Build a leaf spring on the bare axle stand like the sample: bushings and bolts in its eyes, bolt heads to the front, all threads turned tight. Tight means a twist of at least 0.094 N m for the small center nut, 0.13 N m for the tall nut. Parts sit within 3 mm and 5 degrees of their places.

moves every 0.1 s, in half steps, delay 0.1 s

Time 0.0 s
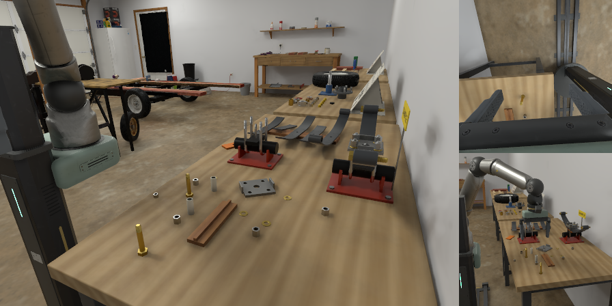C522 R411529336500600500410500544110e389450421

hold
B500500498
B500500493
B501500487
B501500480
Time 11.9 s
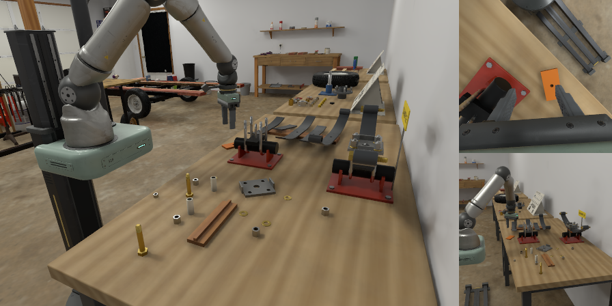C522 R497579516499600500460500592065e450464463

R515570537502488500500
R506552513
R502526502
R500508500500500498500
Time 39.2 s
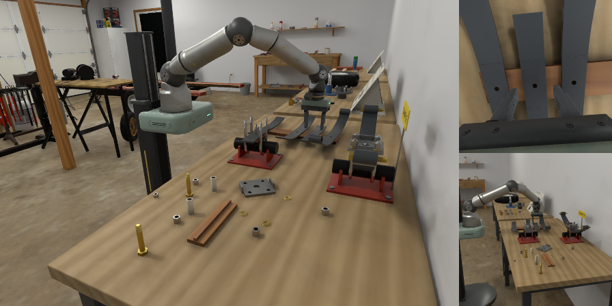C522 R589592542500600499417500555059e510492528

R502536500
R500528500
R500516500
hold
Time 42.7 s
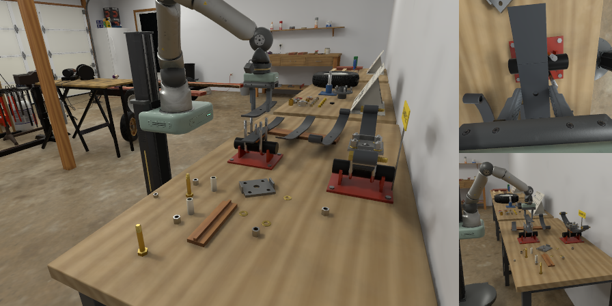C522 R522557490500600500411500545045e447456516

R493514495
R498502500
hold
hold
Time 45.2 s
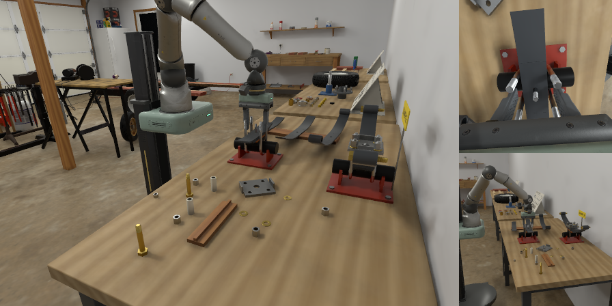C522 R521572488500600500411500545059e450461510

R505420523e482466538
R511454546500502500500e495474532
R519498576e514482528
R527530601500504500500e533490525
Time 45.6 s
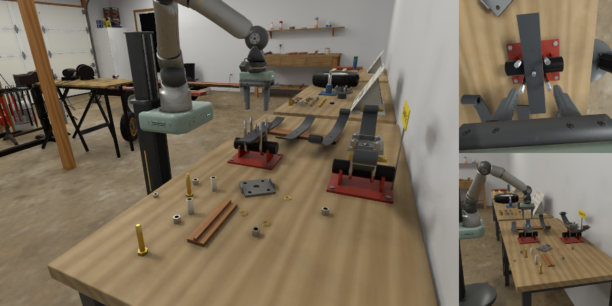C522 R522555495500600500411500546059e448452520

R529548616500506500500e545496523
R529550618500506500500e551498522
R530550620500504500500e558502519
R530550620500504500500
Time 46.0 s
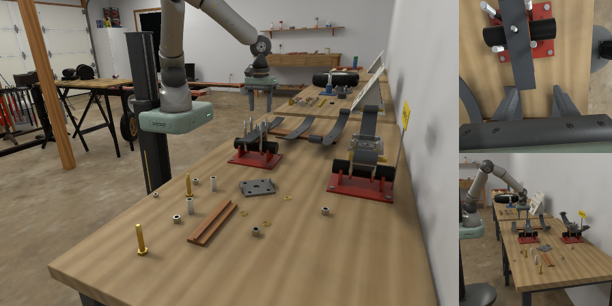C522 R529565521500600499413500549059e459452525

R530550620502506500500
R530550620502506500500
R530550620500504500500
R530550620500504500500
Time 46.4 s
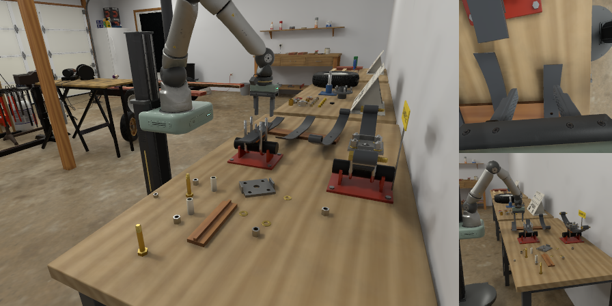C522 R535575544499600500415500552059e471454530

R529548614500504500500
R526544599500504498500e571530539
R516542567500504498500
R507538533
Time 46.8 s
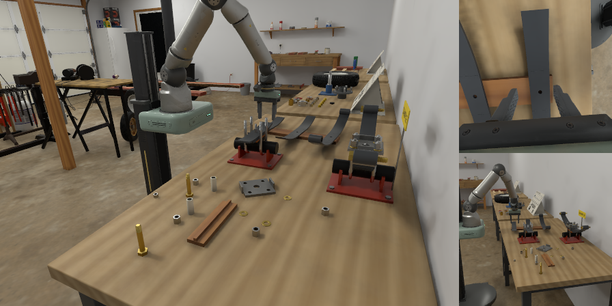C522 R541586569500600500416500554059e489460539

R502522512
hold
hold
hold
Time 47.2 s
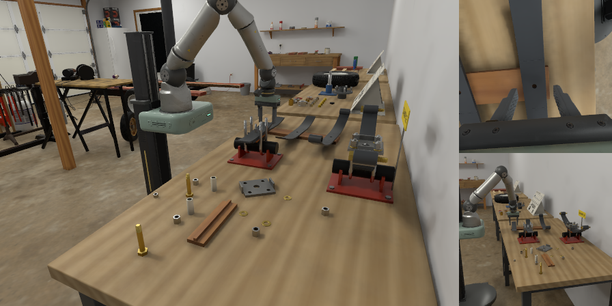C522 R542591573500600500417500555059e494463541

hold
R502516498
R504534499
R504536501
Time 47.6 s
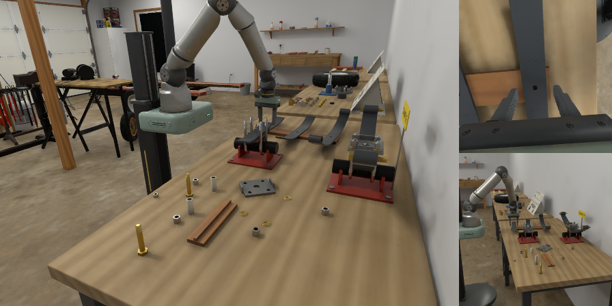C522 R542594573500600500417500555059e495463541

R502528500
R502516500
hold
hold
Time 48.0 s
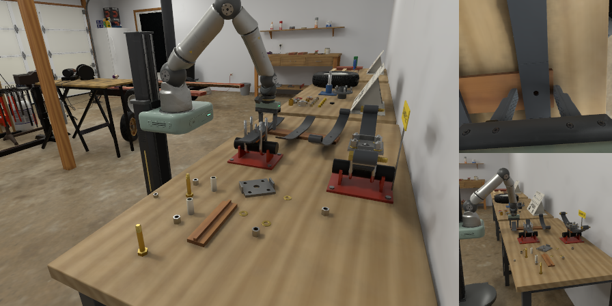C522 R543599573500600500417500555059e499467542

R500500500500500500460
R500500500500500500460
R500500500500500500460
R500500500500500500490
R500500500500500500490
R500500500500500500490
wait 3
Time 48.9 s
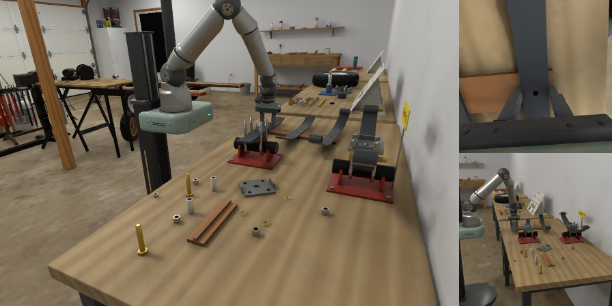C522 R543599573500600500417500555045e499467542

hold
R498480500
R498454498
R498420490
R495396477500498500500
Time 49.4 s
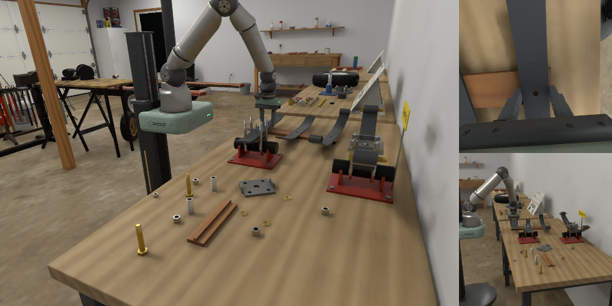C522 R542592572500600500417500555045e496465541

R490388458
R485394439500498500500e408454478
R480412418500498500500e411464474
R476430401500496500500e418472480
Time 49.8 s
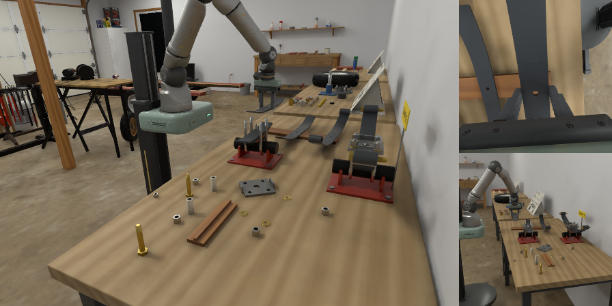C522 R540570562500600500416500554045e478453538

R472450391500496500500e428480479
R471466384500496500500e441490477
R469480382500496500500
R469486382500496500500
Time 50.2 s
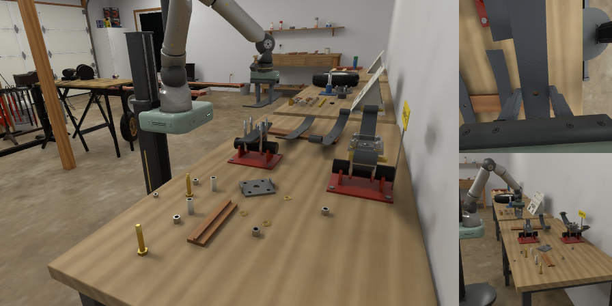C522 R533560534500600500413500550045e459449531

R469486382500496500500
R470486380498496500500
R469486382498496500500
R471488386500496500500
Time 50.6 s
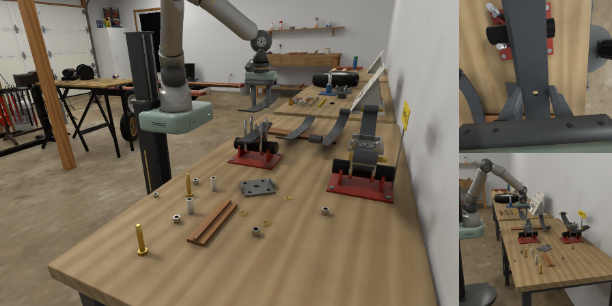C522 R526558508500600500412500547045e451451524

R473490395500496500500e472524459
R477494414
R486506445
R494518473
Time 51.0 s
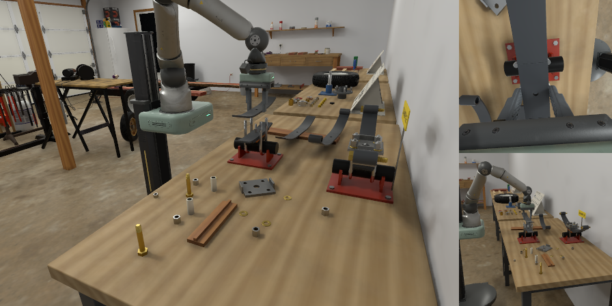C522 R521558490500600501411500545045e446456516

R499514492
R498502500500498500500
hold
hold
